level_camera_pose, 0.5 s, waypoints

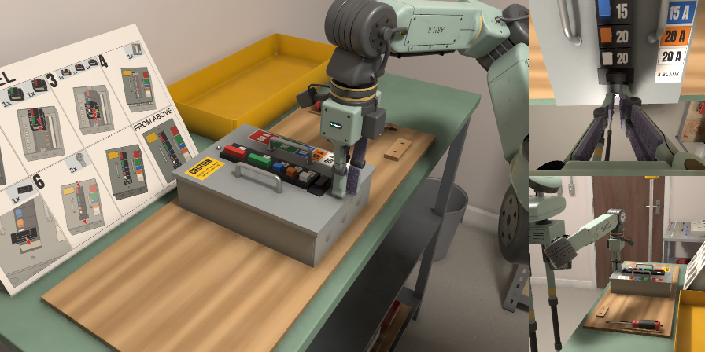R 122 442 629, 0 100 0, 58 0 81, 8. Base. Camera 548, 0 56 83, 100 0 0
R531610407500600500558500581008 B500500500

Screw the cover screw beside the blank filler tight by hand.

R529611407500600500600500493013
